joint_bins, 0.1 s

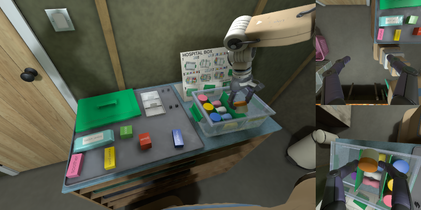R joints 120 38 -142 80 -84 22 29, 366 -499 188, -24 -28 -93, -4 96 -28, 45, tips 0 -30 146, 0 31 146. L joints 154 32 -139 95 -82 49 -136, 368 349 384, 0 0 -100, 0 -100 0, 91, tips 0 54 146, 0 -53 147. Torso joints 530. Base. Head -18 46. Camera 96 -26 601, 66 -21 -72, -31 -95 0

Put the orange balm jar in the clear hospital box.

125 131 127 120 128 119 150 60 128 128 128 128 128 128 128 128 128 128 128 128 128 185 128 128 128 128 128 128 128 128 128 128 128 128
